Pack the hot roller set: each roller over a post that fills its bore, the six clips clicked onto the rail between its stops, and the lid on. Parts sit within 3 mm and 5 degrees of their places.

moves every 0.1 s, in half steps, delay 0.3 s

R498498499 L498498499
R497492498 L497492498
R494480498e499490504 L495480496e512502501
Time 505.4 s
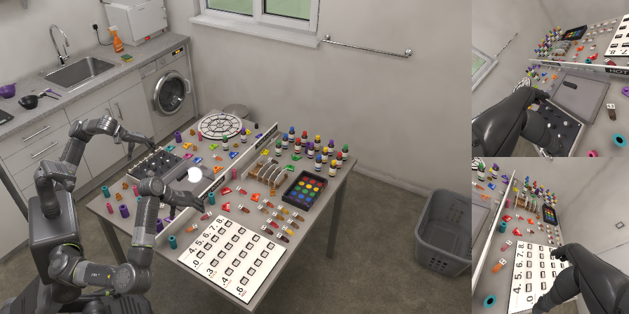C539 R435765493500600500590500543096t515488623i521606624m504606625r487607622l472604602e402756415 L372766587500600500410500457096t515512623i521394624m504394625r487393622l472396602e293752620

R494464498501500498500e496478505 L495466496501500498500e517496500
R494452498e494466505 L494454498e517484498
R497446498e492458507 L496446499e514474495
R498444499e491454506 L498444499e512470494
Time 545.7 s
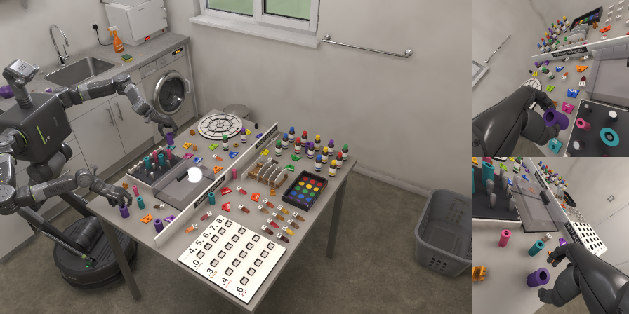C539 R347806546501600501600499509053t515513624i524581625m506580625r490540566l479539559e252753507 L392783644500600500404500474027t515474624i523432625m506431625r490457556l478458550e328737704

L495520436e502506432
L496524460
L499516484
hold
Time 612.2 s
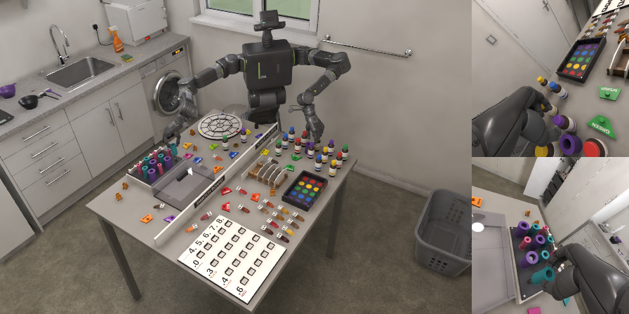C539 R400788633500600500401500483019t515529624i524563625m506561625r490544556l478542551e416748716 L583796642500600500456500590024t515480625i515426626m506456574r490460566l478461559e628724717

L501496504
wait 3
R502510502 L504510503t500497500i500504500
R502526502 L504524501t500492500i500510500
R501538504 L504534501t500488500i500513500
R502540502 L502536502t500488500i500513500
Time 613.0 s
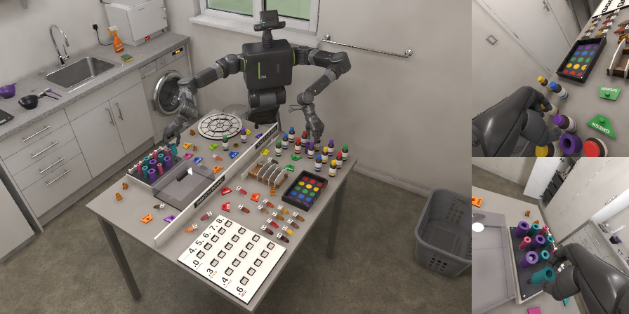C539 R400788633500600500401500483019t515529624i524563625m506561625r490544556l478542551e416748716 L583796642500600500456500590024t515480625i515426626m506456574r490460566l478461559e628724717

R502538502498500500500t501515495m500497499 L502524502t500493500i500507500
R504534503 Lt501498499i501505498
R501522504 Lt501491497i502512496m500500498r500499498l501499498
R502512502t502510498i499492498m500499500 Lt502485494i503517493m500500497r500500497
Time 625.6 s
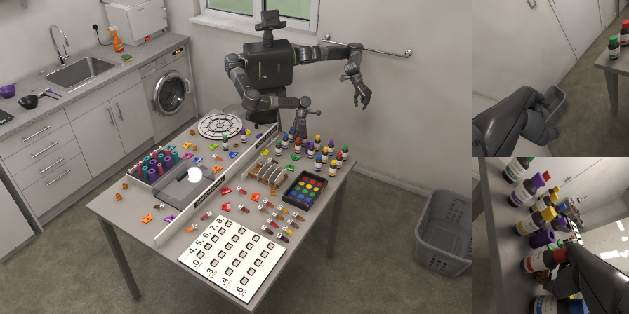C539 R567818669465592486507488401005t515532624i516559625m506544569r491540560l479539555e504761694 L661788706499600500439500579020t515477624i515429626m506456574r490460566l478461560e669746801

R498494500
R498476500m500500497r500501499
R498452500
R498430502r500501499l500501499
R494412501
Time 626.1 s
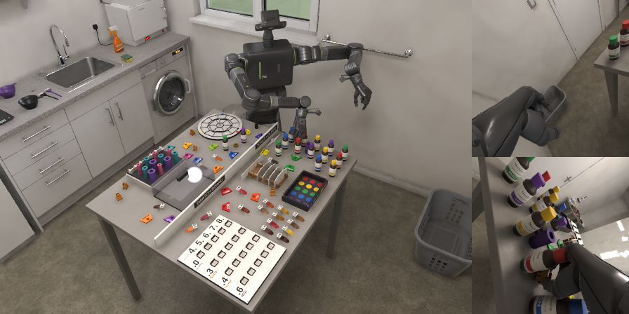C539 R567817669464592486507488401005t515532624i516559625m506545565r490541557l478540552e504760693 L661788706499600500439500579020t515477624i515429626m506456574r490460566l478461560e669746801

R483402503500502500500
R463402504500506500500r500502499e474430486
R434422508500510500500e456422485
R409444512500514500500e433418485
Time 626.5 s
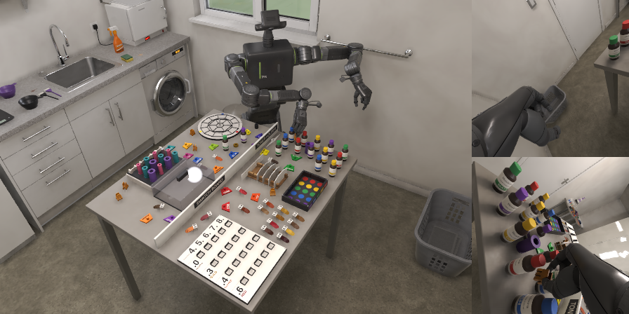C539 R566803669465592486507488401005t515532624i516559625m506545563r490542556l478541551e503754692 L661788706499600500439500579020t515477624i515429626m506456574r490460566l478461560e669746801

R393462513500516500500e425414490
R389476513502516500500e425416500
R389482513502518500500e428416509
R386492514502518500500e428418517
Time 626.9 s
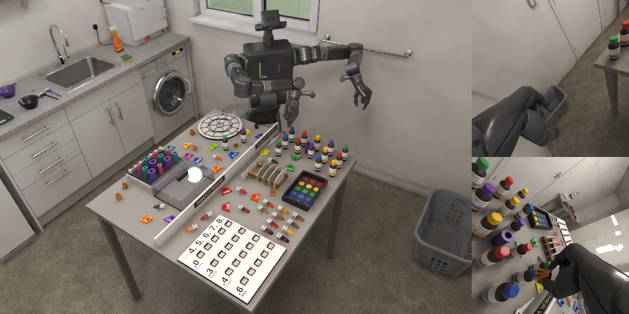C539 R549788671464593489498487401005t515532624i516559625m506545563r490543556l478541551e489734688 L661788706499600500439499579020t515477624i515429626m506456574r490460566l478461560e669747801

R386494514502518500500e431418526
R386496514502518500500e434422532
R386502514500518500500e429450529
R387504512500518502500e419478524
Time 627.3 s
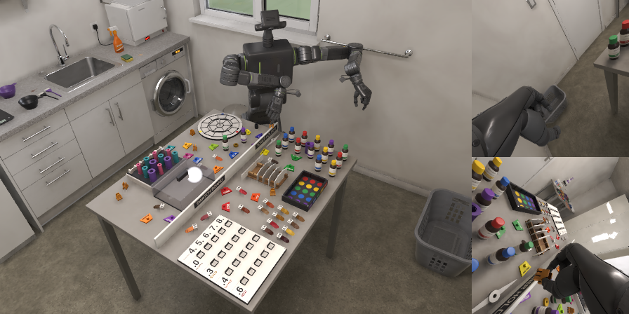C539 R529785674463593493488488402005t515532624i516559625m506545563r490543556l478541551e477721690 L661788706499600500439500579020t515477624i515429626m506456574r490460566l478461560e669746801

R387508512502518502500
R387510512502518500500
R387512512500518500500
R389514513500518500500
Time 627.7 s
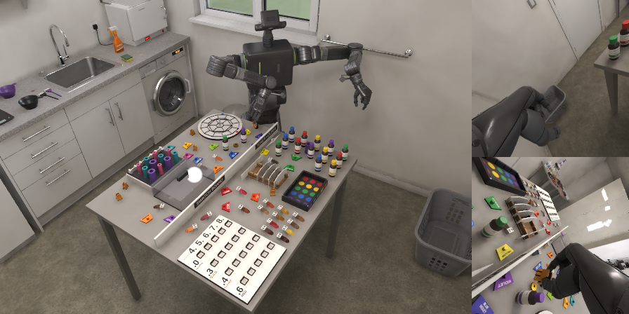C539 R503786677462593498474488404005t515532624i516559625m506545563r490543556l478541551e456710697 L661788706499600500439500579020t515477624i515429626m506456574r490460566l478461560e669747801

R391518513500516502500
R391520513500516502500
R391522513500516500500
R391526513500518500500
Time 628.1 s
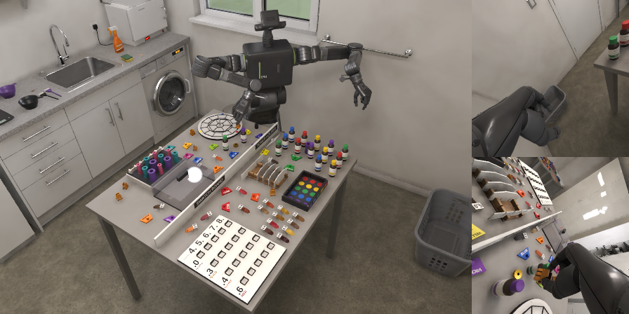C539 R479789680463593503462488408005t515532624i516559625m506545563r490543556l478541551e435714705 L661788706499600500439500579020t515477624i515429626m506456574r490460566l478461560e669747801

R391532513500518500500e409558577
R395536512500516502500e414576582
R395544512500516502500e423588589
R401550511500514502500e440580588
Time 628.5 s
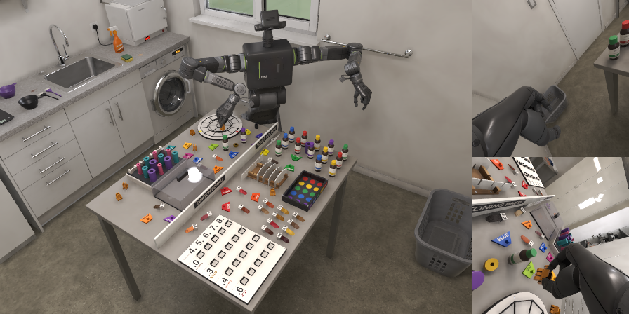C539 R460794683463593507453488413005t515532624i516559625m506545563r490543556l478541551e420720716 L661788706499600500439500579020t515477624i515429626m506456574r490460566l478461560e669747801

R414556509500512500500e458560574
R432558507500510500500e475540553 Le498502500
R457556503500508500500e490522527
R478544501e497512508
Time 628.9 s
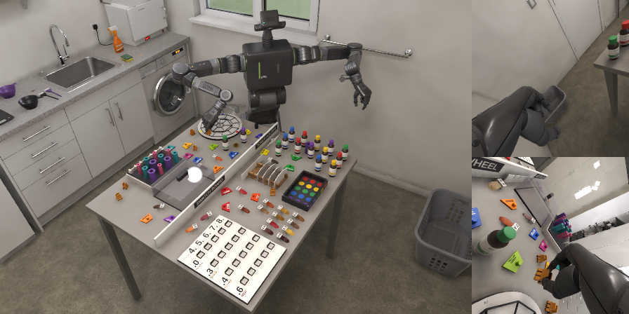C539 R437805686464593512443488419005t515532624i516559625m506545563r490543556l478541551e403739737 L661788706499600500439500579020t515477624i515429626m506456574r490460566l478461560e669747801

R494522497e502508498
R500506498
hold
hold
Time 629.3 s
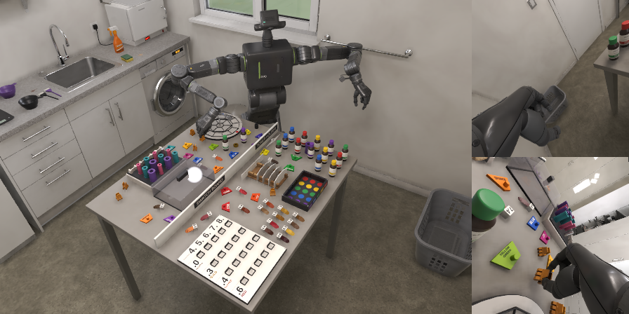C539 R431814686465593513440488421005t515532624i516559625m506545563r490543556l478541551e402742740 L661787706500600500439500579020t515477624i515429626m506456574r490460566l478461560e669747801

hold
hold
R502500498
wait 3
R500508498502500502500
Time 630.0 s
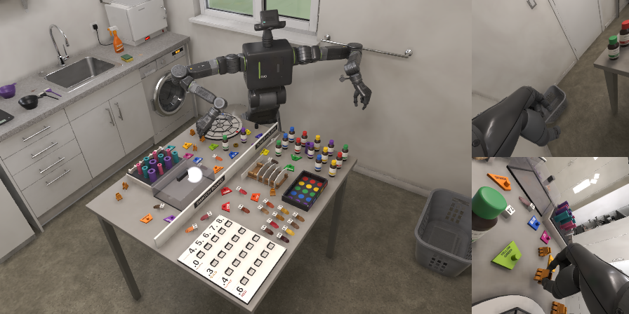C539 R431814686465593513440488421005t515532624i516559625m506545563r490543556l478541551e402742740 L661788706500600500439500579020t515477624i515429626m506456574r490460566l478461560e669747801

R501514496
R501518496
R500514498502500500500
R500508500
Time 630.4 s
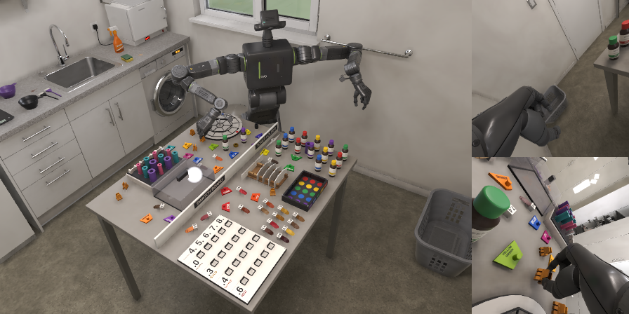C539 R431816686464592514440488421005t515532624i516559625m506545563r490543556l478541551e402742738 L661788706500600500439500579020t515477624i515429626m506456574r490460566l478461560e669747801

hold
Rt500510497
hold
hold
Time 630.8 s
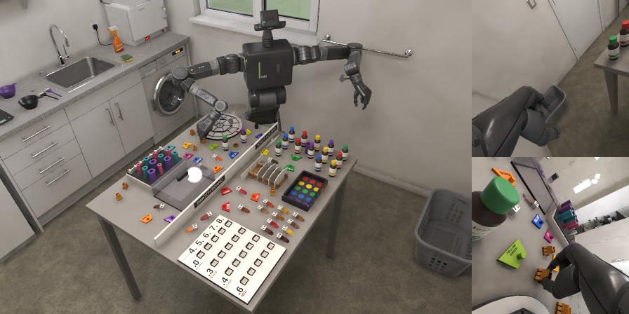C539 R431818686464592514440489421005t515532624i516559625m506545563r490543556l478541551e403743737 L661788706500600500439500579020t515477624i515429626m506456574r490460566l478461560e669747801

R500500498t500505499i501495498
R500502498t501500500i500499500
Rt501499500i500501500
Rt501499500i500502500
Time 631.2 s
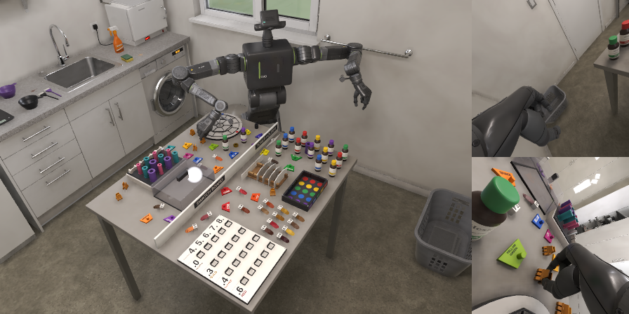C539 R431818686464592514440489421005t515532624i516559625m506545563r490543556l478541551e403743737 L661788706500600500439500579020t515477624i515429626m506456574r490460566l478461560e669747801

Rt500498500i500502500
Rt500497500i499503500
Rt500490500i499510500m500500502r500498504l500500502
R500496500t500487500i499514500m500499507l500499503
R500480500t500490500m500500506r500498507l501498506
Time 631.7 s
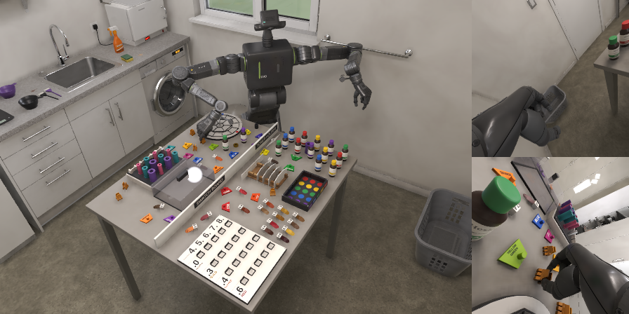C539 R431818686464592514440489421008t515530624i516562626m506545563r490543556l478541551e403743737 L661788706500600500439500579020t515477624i515429626m506456574r490460566l478461560e669747801

R502462498500502500500t500495500i500506500m500500506r500500504
R519448495498508498500t500499500m500500505r500500504l500500503
R537442494497516495500l500500502
R552448490495522493500r500500502l500500502
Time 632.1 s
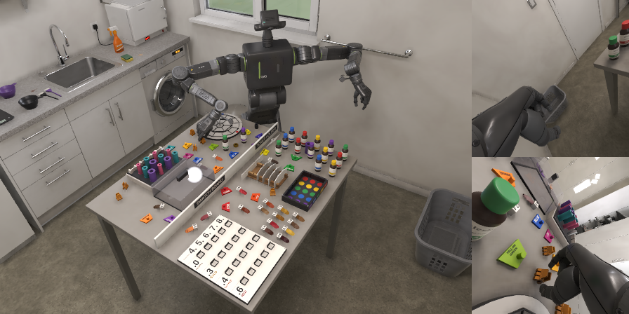C539 R431817686464592514440489421026t515518624i515575626m506544569r490541560l478540554e403743738 L661788706500600500439500579020t515477624i515429626m506456574r490460566l478461560e669747801

R562458490495526493500m500500501l501499502
R566468490495528493500m500500501r500499501e542478426
R566474494495530493500r500499501e545478430
R565478498493530491500r500499501e550470437
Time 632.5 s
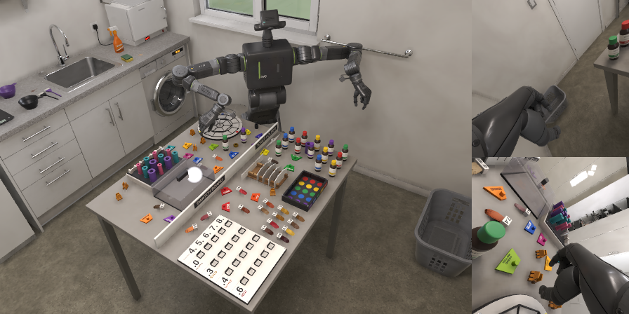C539 R440805685469594515430489429028t515517624i515576626m506544573r490541564l478539558e407739729 L661788706500600500439500579020t515477624i515429626m506456574r490460566l478461560e669747801

R567482500493528493500e557464436
R564482502493528495500e560460441
R566482504493528493500e563456447
R566484506491528493500e566450454
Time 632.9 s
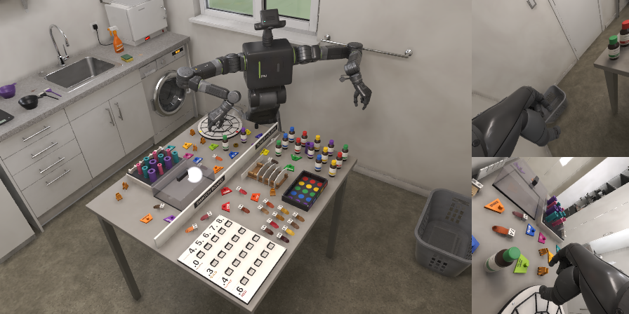C539 R454800684478596517416490446028t515517624i515576626m506544574r490540566l479539559e417733715 L661788706500600500439500579020t515477624i515429626m506456574r490460566l478461560e669746801

R567486509491528494500e572446457
R567488513493528495500e577448462
R567486515493528495500e578452468
R568486517491530494500e573466471
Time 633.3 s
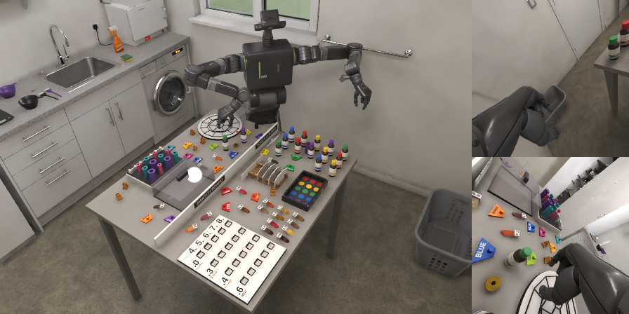C539 R468796685485598514407491464028t515517624i515576626m506544574r490540566l479539559e431723705 L661788706500600500439500579020t515477624i515429626m506456574r490460566l478461560e669747801

R568490519490528496500e573470475
R570490521490528496500e574468479
R568490521490528496500e572476483
R569490523490528496500
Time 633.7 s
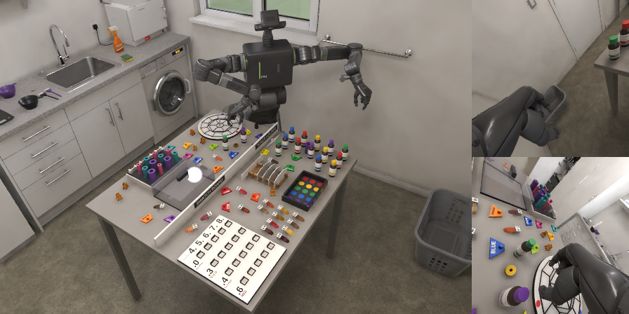C539 R483794688490599510401492485028t515517624i515576626m506544574r490540566l479539559e447715699 L661788706499600500439500579020t515477624i515429626m506456574r490460566l478461560e669747801

R571492527492528499500
R570492529490528498500
R570492531490528498500
R571494536490528498500
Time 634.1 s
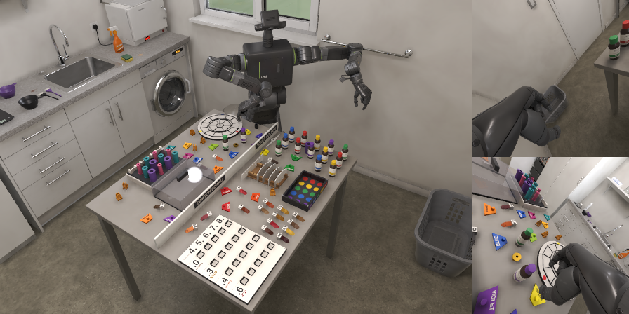C539 R497792692493600505400492503028t515517624i515576626m506544574r490540566l479539559e458712696 L661788706499600500439500579020t515477624i515429626m506456574r490460566l478461560e669747801

R571494536492528501500e573494497
R573494538492530501500
R571492538490528500500
R561494536492524501500
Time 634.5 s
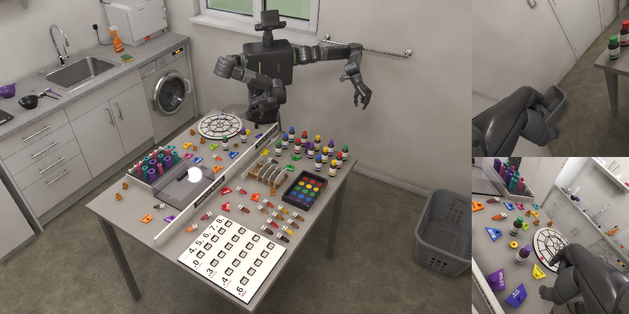C539 R512791698493600499403494524028t515517624i515576626m506544574r490540566l479539559e472711693 L661788706499600500439500579020t515477624i515429626m506456574r490460566l478461560e669747801

R546496528494518501500
R526498516498510500500
hold
hold
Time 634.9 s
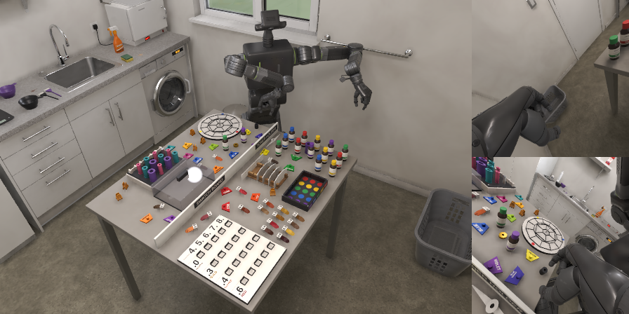C539 R527790706491599494410494543028t515517624i515576626m506544574r490540566l479539559e487711694 L661788706499600500439500579020t515477624i515429626m506456574r490460566l478461560e669747801

hold
hold
hold
hold
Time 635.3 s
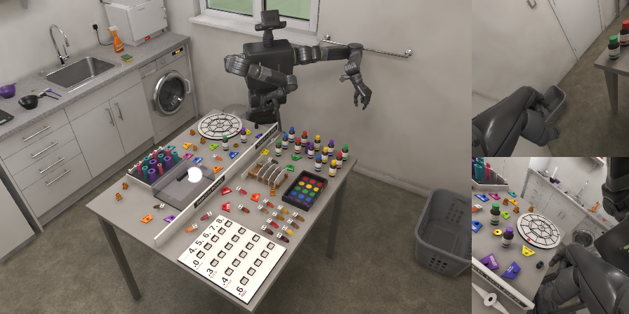C539 R530790708491599494412495547028t515517624i515576626m506544574r490540566l479539559e491711694 L661788706500600500439500579020t515477624i515429626m506456574r490460566l478461560e669747801

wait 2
R496498501 B502502499
B508507498
B516514496
B524522493
R505502491 B532528490
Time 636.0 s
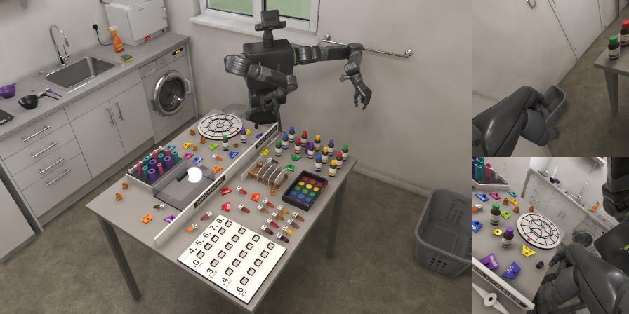C539 R530790708491599494412495547028t515517624i515576626m506544574r490540566l479539559e491711694 L661788706500600500439500579020t515477624i515429626m506456574r490460566l478461560e670747801

B539534489
B543538488
B547542486
B549544485
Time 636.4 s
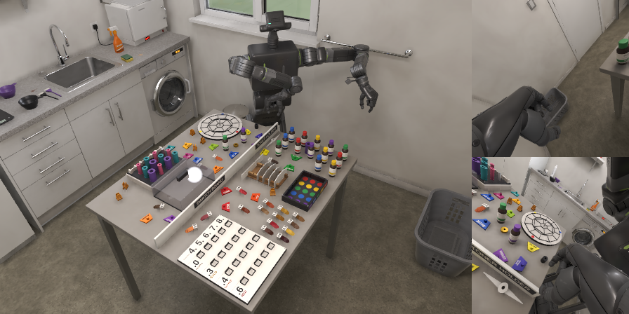C539 R540790698491599494413495549028t515517624i515576626m506544574r490540566l479539559e503711683 L671788693500600500441500581020t515477624i515429626m506456574r490460566l478461560e684747785

B549543485
B550543486
B547541486
B544539487
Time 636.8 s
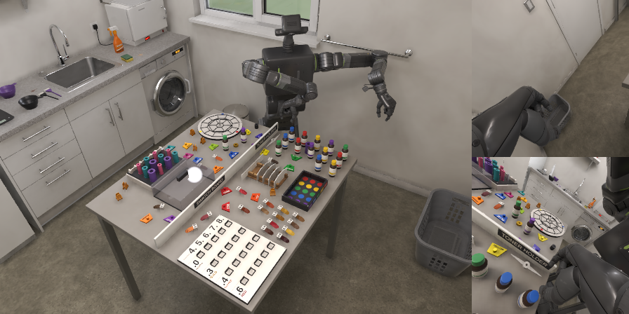C539 R558790680490599494415495552028t515517624i515576626m506544574r490540566l479539559e520711667 L689788669499600500444500583020t515477624i515429626m506456574r490460566l478461560e706747760

B539534488
B532529491
B524522493
B516515495
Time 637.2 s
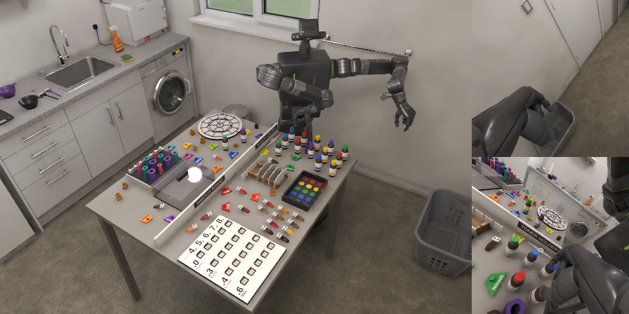C539 R572790663490599495417495556028t515517624i515576626m506544574r490540566l479539559e531711654 L703788648499600500447499585020t515477624i515429626m506456574r490460566l478461560e720747742

B508507498
hold
hold
hold
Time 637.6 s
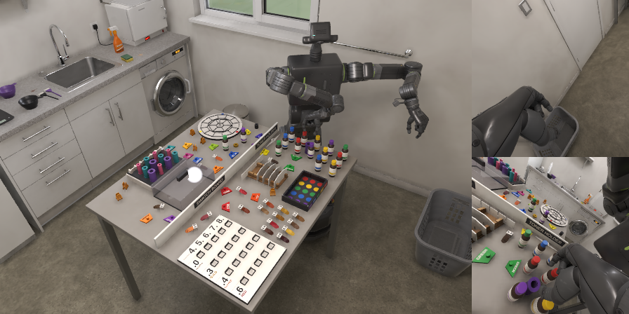C539 R582790653490599495418494557028t515517624i515576626m506544574r490540566l479539559e540711645 L711788635499600500449499586020t515477624i515429626m506456574r490460566l478461560e731747728

hold
hold
hold
hold
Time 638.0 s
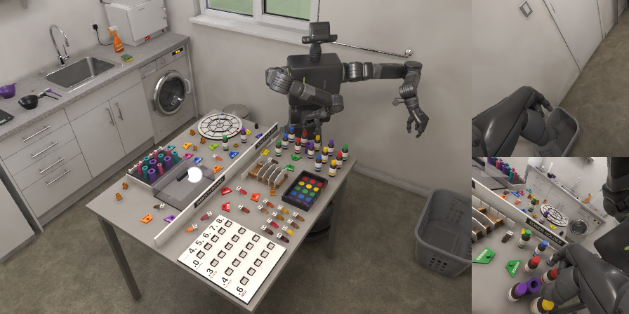C539 R581789653490599495418495557028t515517624i515576626m506544574r490540566l479539559e540711644 L711787635500600500449500586020t515477624i515429626m506456574r490460566l478461560e731747728

hold
R494514504504504496500
R494530506508506494500
R494544504506506494500
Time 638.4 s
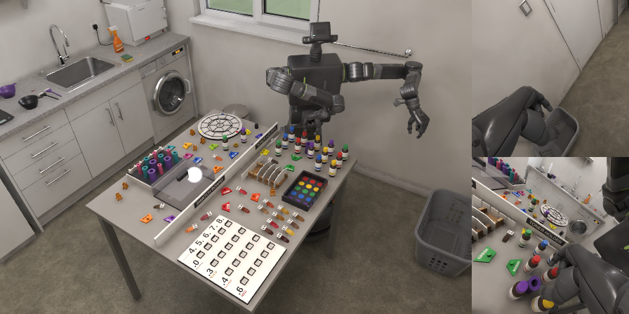C539 R582790653490599495418495557028t515517624i515576626m506544574r490540566l479539559e541711644 L712788635499600500449499586020t515477624i515429626m506456574r490460566l478461560e732747728

R498550500
R498552500
R498548502
R498542502
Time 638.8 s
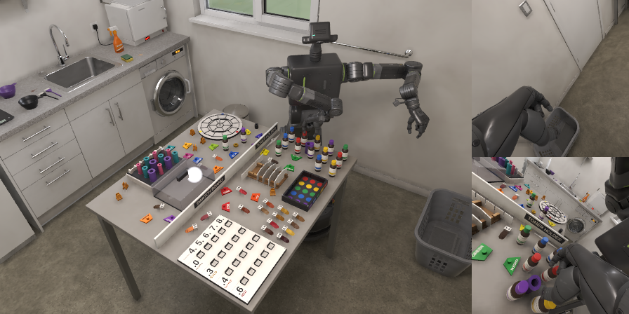C539 R581795654493600499420495560028t515517624i515576626m506544574r490540566l479539559e539715643 L711788635500600500449500586020t515477624i515429626m506456574r490460566l478461560e732747728

R498538500
R498532500
R498528502
R498518500
